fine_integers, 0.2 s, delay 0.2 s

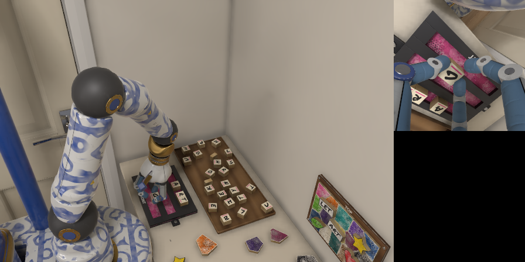R 257 178 68, -22 3 -98, -39 91 12, 24, tips 0 -22 146, 13 8 144, -19 11 146. Camera 203 -620 934, 19 76 -62, 97 -25 -1
25748,17799,6809,6084,-28670,-1172,2411,0,-2208,14642,1346,778,14408,-1940,1147,14628

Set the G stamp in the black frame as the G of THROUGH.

25051,17439,4971,5994,-28598,-1194,925,0,-1791,14446,1340,766,14411,-1570,627,14424
